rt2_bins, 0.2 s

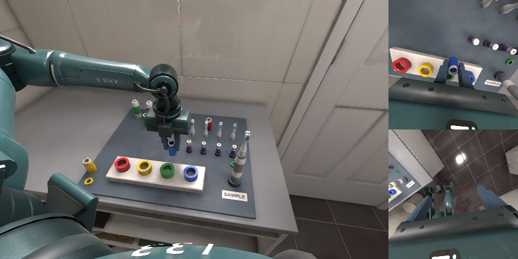R 395 -271 341, 0 0 -100, 0 -100 0, 110. L 389 273 92, 1 0 -100, 35 -94 0, 24. Base. Head 29 42. Camera 102 40 486, 65 36 -67, 48 -88 0

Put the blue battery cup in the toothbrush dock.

0 128 128 128 128 128 128 0 117 98 140 128 128 128 255 128 128 128 128 128
